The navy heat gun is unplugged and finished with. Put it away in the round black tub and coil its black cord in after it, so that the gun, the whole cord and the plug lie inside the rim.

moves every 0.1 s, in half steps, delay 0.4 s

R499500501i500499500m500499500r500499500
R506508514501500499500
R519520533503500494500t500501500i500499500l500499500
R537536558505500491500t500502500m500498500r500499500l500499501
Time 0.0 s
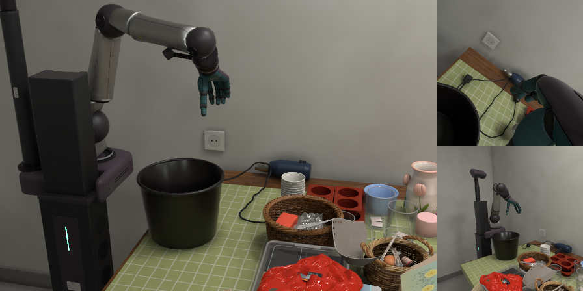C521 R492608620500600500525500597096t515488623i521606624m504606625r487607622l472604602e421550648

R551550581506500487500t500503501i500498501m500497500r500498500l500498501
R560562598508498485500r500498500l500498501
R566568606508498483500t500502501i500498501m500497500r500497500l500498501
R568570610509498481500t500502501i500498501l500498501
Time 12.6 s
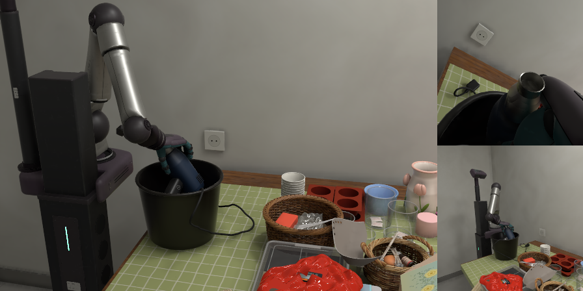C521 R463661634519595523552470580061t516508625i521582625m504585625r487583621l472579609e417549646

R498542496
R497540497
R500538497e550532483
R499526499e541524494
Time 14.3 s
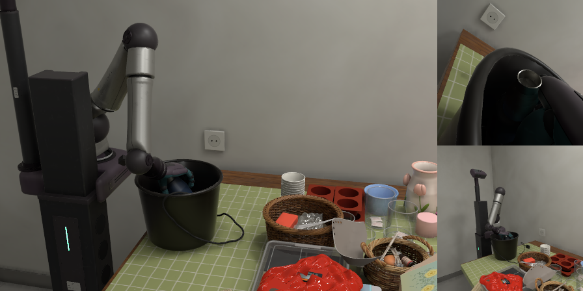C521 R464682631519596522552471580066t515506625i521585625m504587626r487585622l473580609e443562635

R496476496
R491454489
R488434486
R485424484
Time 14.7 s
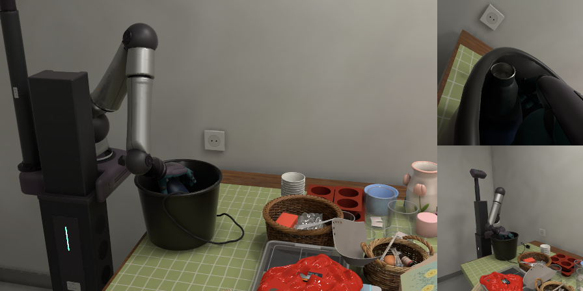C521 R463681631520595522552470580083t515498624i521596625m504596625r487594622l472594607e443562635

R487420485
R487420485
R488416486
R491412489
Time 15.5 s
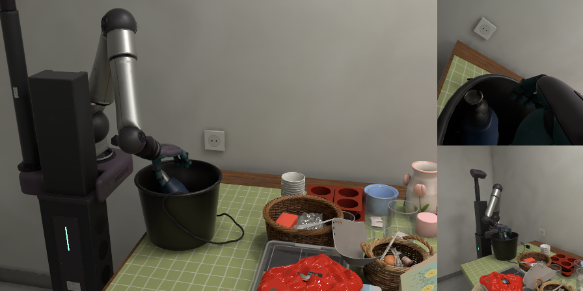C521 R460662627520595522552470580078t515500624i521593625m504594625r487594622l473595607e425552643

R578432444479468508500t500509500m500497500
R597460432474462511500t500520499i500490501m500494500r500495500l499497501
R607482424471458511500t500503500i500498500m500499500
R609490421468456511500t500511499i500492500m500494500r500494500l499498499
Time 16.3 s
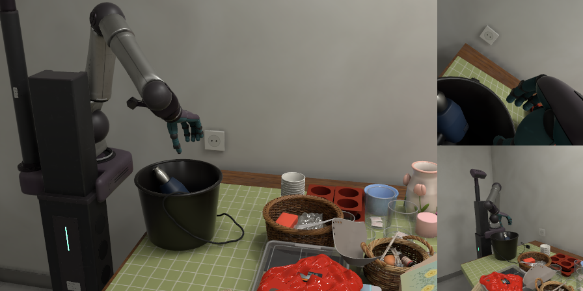C521 R474635614510599511535486593053t515518624i521584626m504588625r487587622l473586610e420550647

R574496445476470505500t500507500i500497500m500498500
R556496459482476505500t500501500i500499500m500496500
R531498477489486503500t501508500i500496500
Rt500497500i500501500
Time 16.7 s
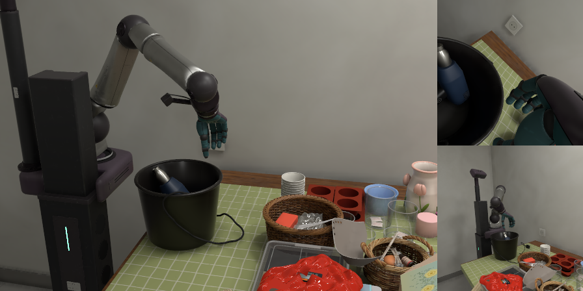C521 R492634600503600495510505599053t515514624i521581626m504583625r487582622l472585609e439559641

R503498497i500501500
hold
hold
hold
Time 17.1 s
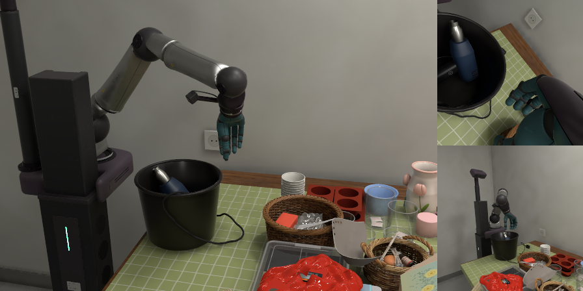C521 R503634592501599484494516598047t515517624i521578625m504580625r487580622l473582609e449566637

hold
hold
R497500503
hold
R499500504
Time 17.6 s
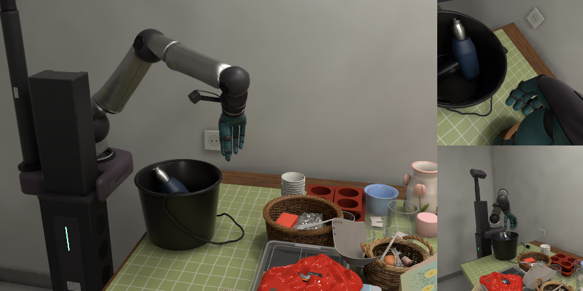C521 R504634591501598483494517598050t515515624i521579625m504579625r487580622l473582609e450567637

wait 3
R504508517496508504500i500499500r500499500
R510516533492518509500t500501500r500498500l500499500
R520528556488532516500t500506500i500497500m500499500
R528536574487542520500t500502500m500497500r500497500l500497500e516504557
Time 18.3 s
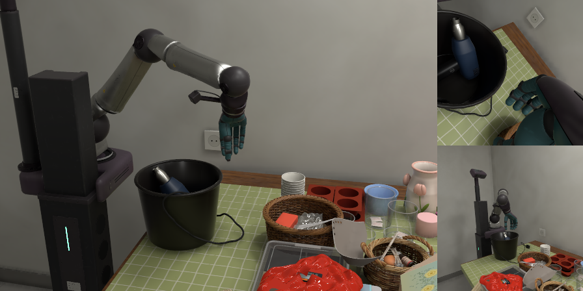C521 R504634592501598483493517598050t515515624i521579625m504579625r487580622l473582609e450567637

R534546590481552526500t500509499i500495500r500498500l500498500
R540554604479560529500t500501500i500498500m500497500r500497500l500497500
R541562610476564532500t500507499i500496499
R539568609477562531500t500498500i500499500m499500500l500498500
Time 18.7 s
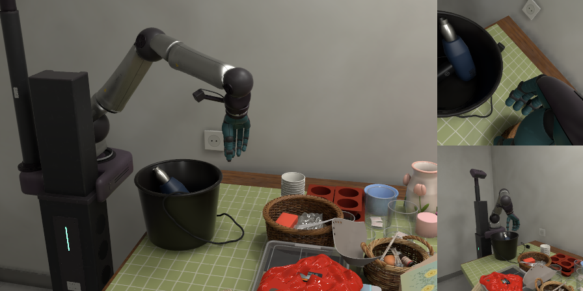C521 R506637597493597479503522598046t515517624i521577625m504579625r487579622l473581609e450566640

R528586591481554526500i500501500m500499500
R516604571484542521500i500501500m500499500e541546553
R501620544491528513500i500501500e539546538
R491628524493516507500
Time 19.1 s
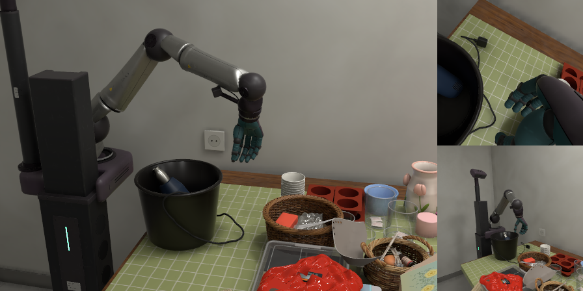C521 R512646613468591474530536588037t515522624i521573625m504576625r487576622l473578609e455569652

R485626508497508503500
R482620499
R483600498
R486576498
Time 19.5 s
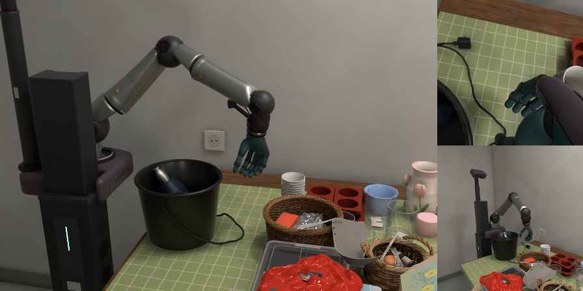C521 R514664625451584476544548576040t515520624i521574625m504575625r487575622l473577609e461576661

R490544499
hold
R496506499
hold
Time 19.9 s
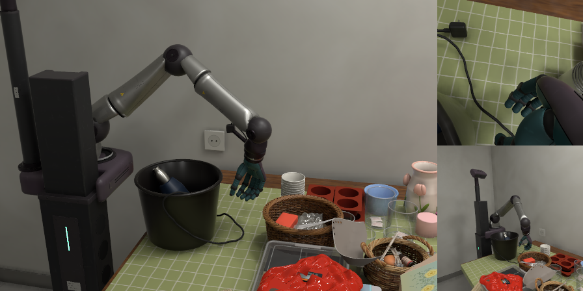C521 R511684625450583476546549574040t515520624i521574625m504575625r487575622l473577609e467584661

hold
hold
R497518497
R496538496e514522499
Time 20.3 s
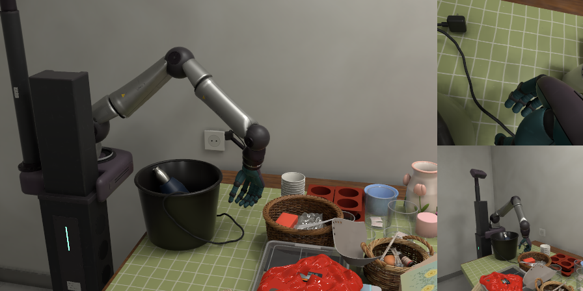C521 R510687625450583476546549574040t515520624i521574625m504575625r487575622l473577609e468584661

R491554495e518530498
R490556493e520530496
R488548495
R487542494
R487536494
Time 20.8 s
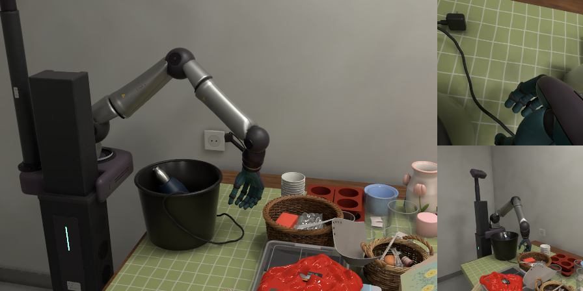C521 R510691625450583476546549574040t515520624i521574625m504575625r487575622l473577609e470587661

R487532494
R490520496
hold
hold
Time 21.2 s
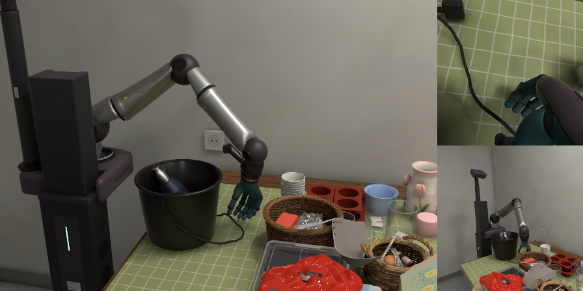C521 R509698624450583476546549574040t515520624i521574625m504575625r487575622l473577609e472590660

hold
Rt500504500i500495500m500495500r500495500l500494500
hold
Rm500495500r500495500l500494500
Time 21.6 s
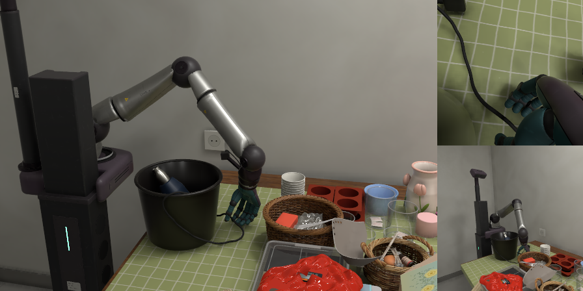C521 R507702623450583476546549574040t515520624i521574625m504575625r487575622l473577609e473592659

Rt500503500i500495500m500495500r500495500l500495500
Rt500503500m500495500r500495500l500495500
Ri500495500m500495500r500495500l500495500
Rt500503500i500495500m500495500r500495500l500495500
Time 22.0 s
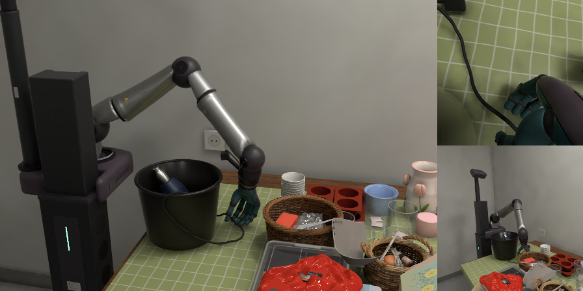C521 R507702623450583476546549574032t515523624i521570625m504570625r487571622l473571609e472592659

Rt500503500i500495500m500495500r500495500l500495500
Rt500503500i500495500m500495500r500494500l500496500
Rt500504500i500495500m500495500r500494500l500496500
Rt500504500i500495500m500495500r500494500l500496500
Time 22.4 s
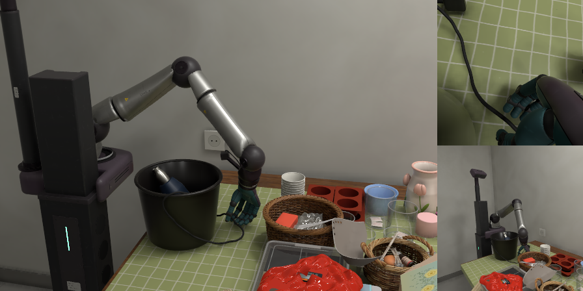C521 R507702623450583476546549574024t515526624i521565625m504565625r487565622l473566609e472592659

Rt500504500i500495500m500495500r500494500l500496500
Rt500504500i500495500m500495500r500494500l500495500
Rt500504500i500495500m500495500l500495500
Rt499504500i500495500m500496500l500496500
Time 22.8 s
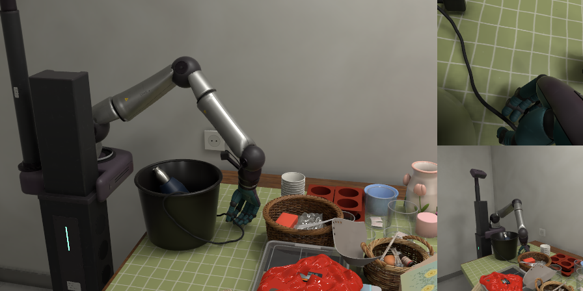C521 R507702623450583476546549574014t515529624i521559625m504558625r487558622l473561609e472592659

Rt499504501
Rt500504501r500499500
Rt500505500i500495499m500495500r500495500l500495500
Rt500508499
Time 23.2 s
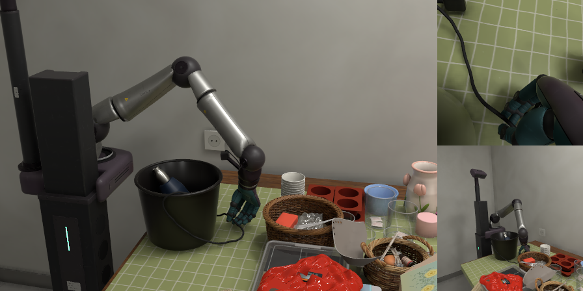C521 R507702623450583476546549574004t516534624i521553626m504552626r487552622l473555609e472592659

Rt500508499
Rt502520493i499490496m500495496
Rt504535484i498482492m501490494
Rt506545475i497476488m501487492
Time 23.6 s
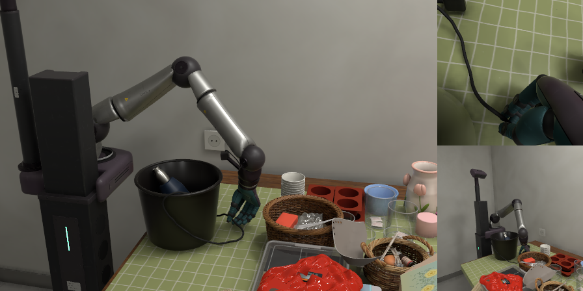C521 R507702623450583476546549574000t515536626i521551626m504550627r487549622l472551609e472592659

hold
R500488500
R503462500
R506432500
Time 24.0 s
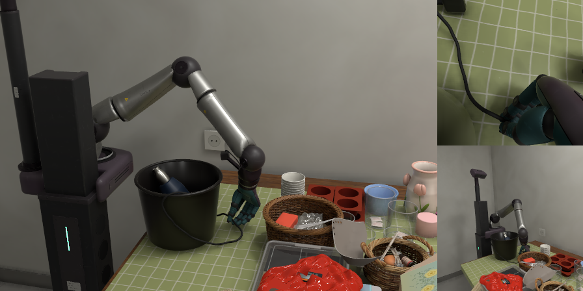C521 R507702623450583476546549574000t514538625i521548625m504550626r487548622l473549609e472592659

R507408501
R507394501e468454511
R510386501e468456511
R510384501e468458511
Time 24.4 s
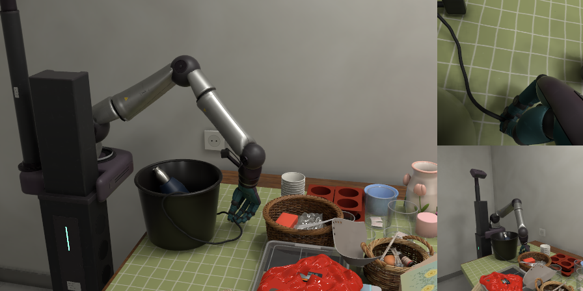C521 R508699623450583476546549574000t514539625i521548625m507550626r487548622l473549609e472591659

R510384501
R510384501500502500500
R508384500500504500500
R506382497500510500500
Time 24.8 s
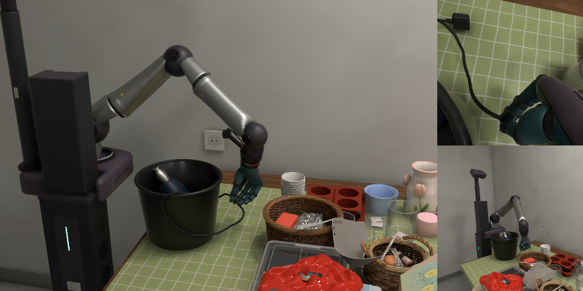C521 R510680623451584476546548574000t514539625i521548625m507550626r487548622l473549609e465581661

R501382493499516499500
R497380489497528497500e466464499
R491380483496542496500e460464502
R485382478495558493500e456460504
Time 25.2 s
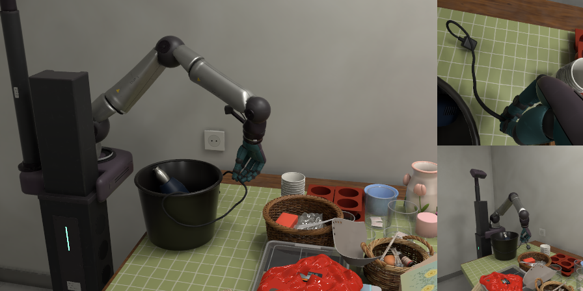C521 R511663623451584477547548574000t514539625i521548625m507549626r487547622l473549609e461576661

R480382471494570492500
R474384469494578492500
R473390467494580492500
R473398470494574492500
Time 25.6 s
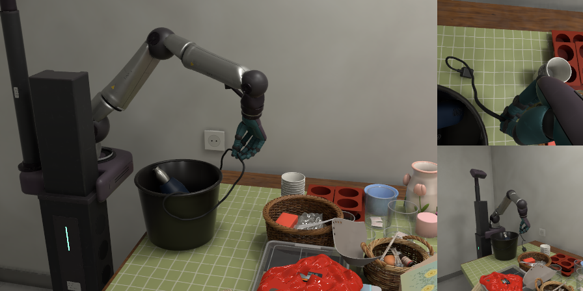C521 R511641621449585486563548560000t514539625i521548625m507549626r487547622l473549609e453568661

R478412474494564492500
R481428480494552495500
R484444485496540496500
R488462489497528497500
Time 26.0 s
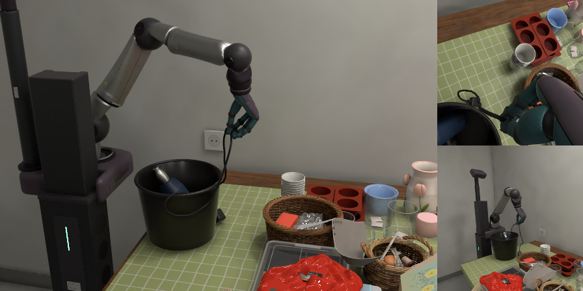C521 R507625617451587503583546530000t514539625i521548625m507549626r487547622l473549609e446562662

R493476493499516499500
hold
R497496500
hold
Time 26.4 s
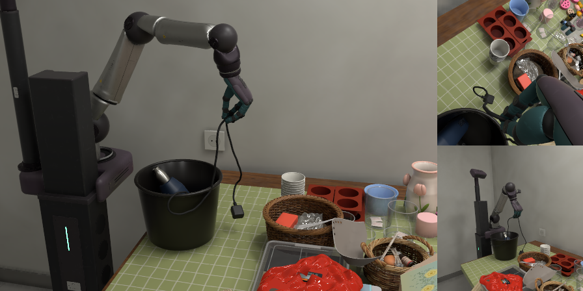C521 R505612614457589515590544501000t514540625i521548625m507549626r487547622l473549609e438557663

hold
hold
hold
hold
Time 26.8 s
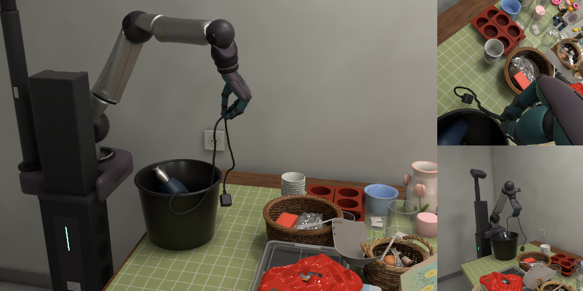C521 R504611614457589516590544498000t514540625i521548625m507549626r487547622l473549609e437557663

hold
R499494501
R499486501e504490504
R499472501e504476504
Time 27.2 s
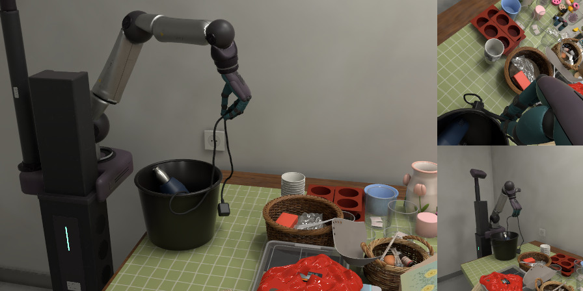C521 R504611614457589516590544498000t514540625i521548625m507549626r487547622l473549609e437557663

R497458500e503460503
R497446500e501452499
R497436500e500448497
R497436500e500448497
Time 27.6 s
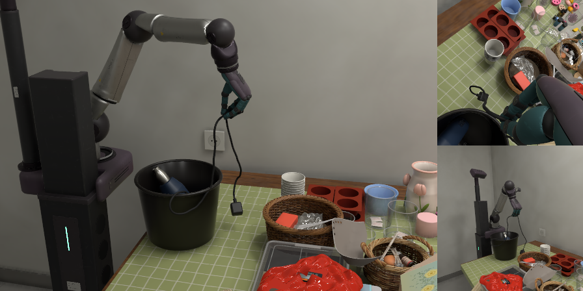C521 R504610614457589516590544498000t514540625i521548625m507549626r487547622l473549609e437557663

R499440501e501448499
R499444501e501448499
R499446501e501448499
R497448500e501448499
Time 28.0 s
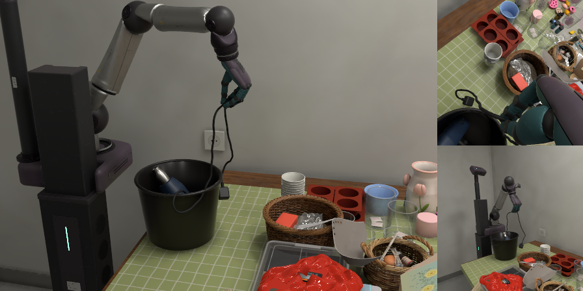C521 R504600614457589516590544498000t514540625i521548625m507549626r487547622l473549609e438547663

R497446500e500448500
R497448500e500448500
R499446501e501448499
R499448501e500448500
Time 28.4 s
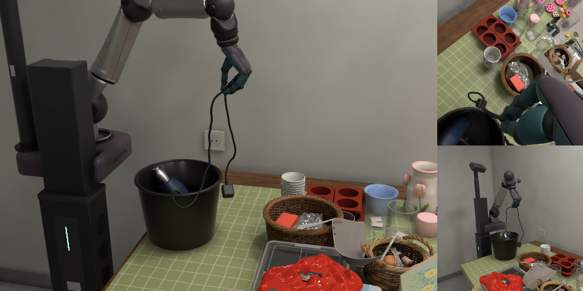C521 R504592614457589516590544498000t514540625i521548625m507549626r487547622l473549609e438541663

R497446500e501448499
R497446500e500448500
R497446500e500448500
R497448500e500448500
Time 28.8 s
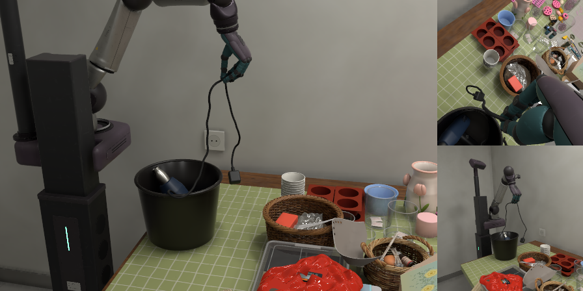C521 R504583614457589516590544498000t514540625i521548625m507549626r487547622l473549609e438532663

R497448500e500448500
R499448501e501448499
R499446501e501448499
R499448501e500448500
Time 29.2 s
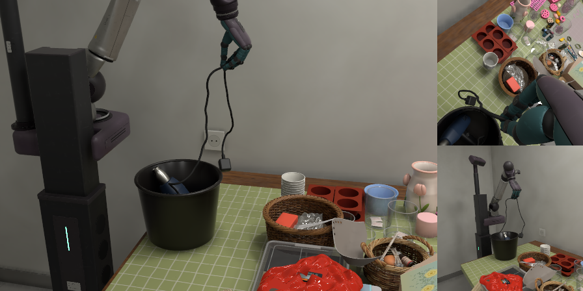C521 R504575614457589516590544498000t514540625i521548625m507549626r487547622l473549609e438523663

R497456500e501448501
R497468500e501458501
hold
hold
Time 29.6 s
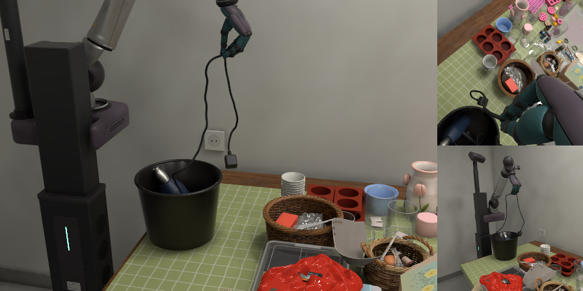C521 R504566614457589516590544498000t514540625i521549625m507549626r487547622l473549609e438515663

hold
hold
hold
hold
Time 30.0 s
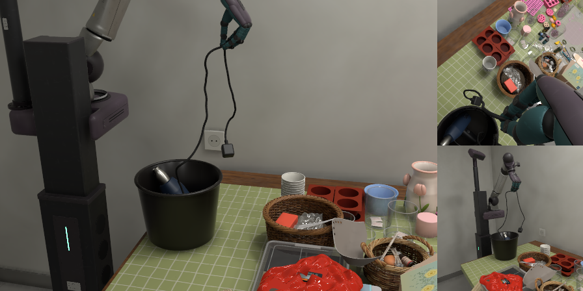C521 R504562614457589516590544498000t514540625i521549625m507549626r487547622l473549609e438507664

hold
hold
hold
hold
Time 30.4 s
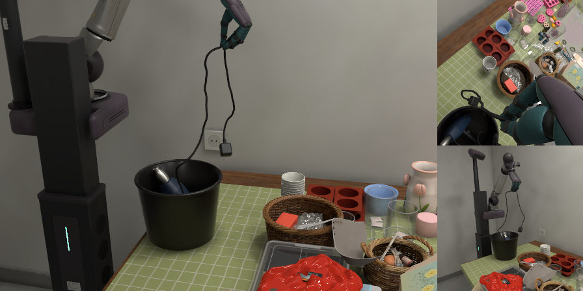C521 R504562614457589516590544498000t514540625i521549625m507549626r487547622l473549609e438507664

hold
hold
hold
hold
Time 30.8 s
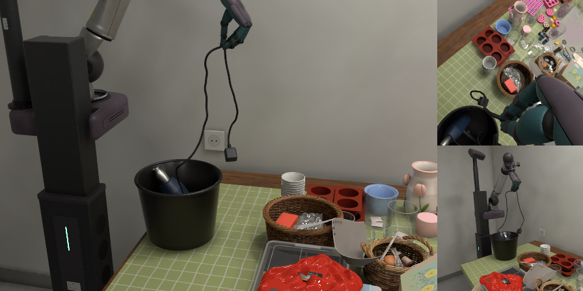C521 R504561614457589516590544498000t514540625i521549625m507549626r487547622l473549609e438507664

hold
hold
hold
hold
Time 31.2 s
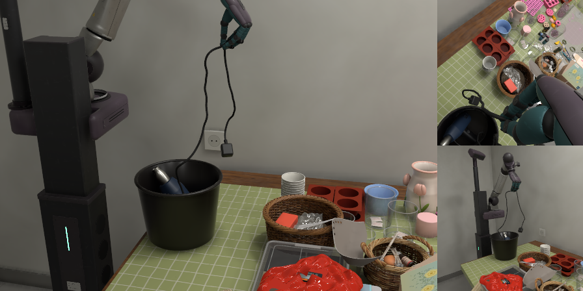C521 R504561614457589516590544498000t514540625i521549625m507549626r487547622l473549609e438507664

hold
hold
hold
hold
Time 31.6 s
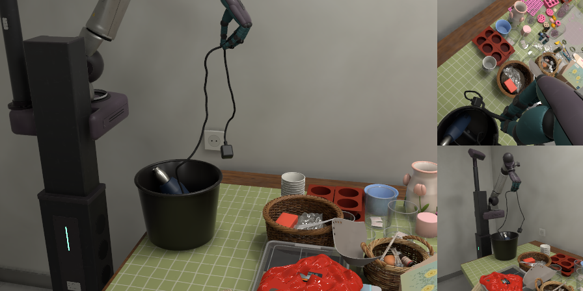C521 R504561614457589516590544498000t514540625i521549625m507549626r487547622l473549609e438507664

hold
hold
hold
hold
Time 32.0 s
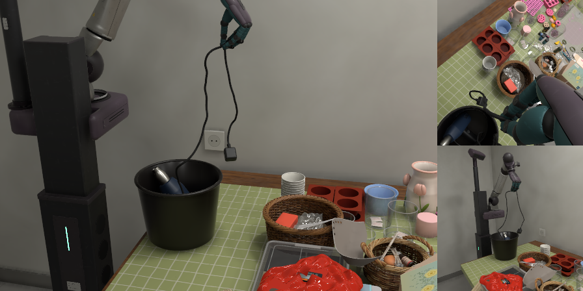C521 R504561614457589516590544498000t514540625i521549625m507549626r487547622l473549609e438507664

hold
hold
hold
hold
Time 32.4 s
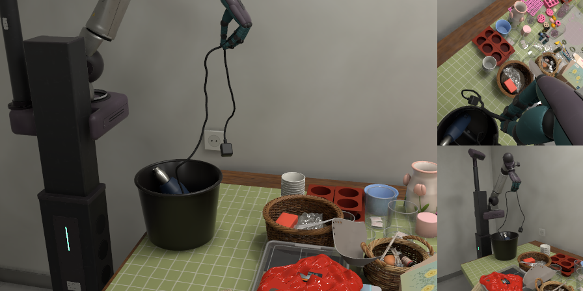C521 R504561614457589516590544498000t514540625i521549625m507549626r487547622l473549609e438507664

hold
hold
hold
hold
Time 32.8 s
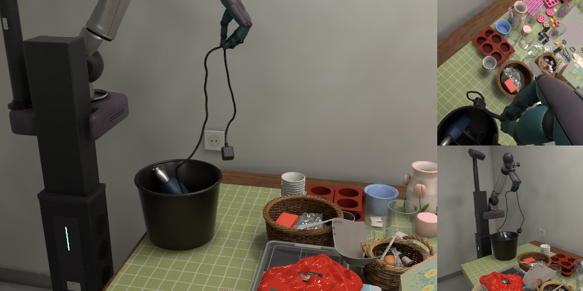C521 R504561614457589516590544498000t514540625i521549625m507549626r487547622l473549609e438507664

hold
hold
hold
hold
